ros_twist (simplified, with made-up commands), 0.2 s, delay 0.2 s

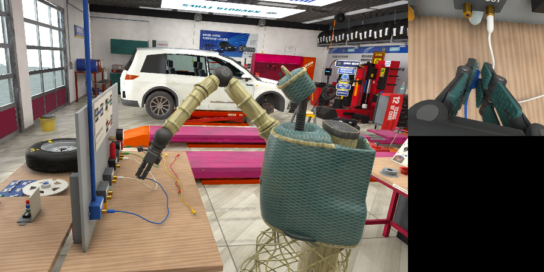R 800 25 136, 46 0 -89, 1 -100 0, 12. Base. Camera 359 1366 725, 10 -96 -26, -99 -11 6

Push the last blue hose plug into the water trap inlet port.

twist: {linear: {x: 0.062, y: 0.027, z: -0.024}, angular: {x: 0.00, y: -0.01, z: 0.36}}
gripper: {position: 0.000}
cmd_vel: {linear: {x: 0.000, y: 0.000}, angular: {z: 0.00}}
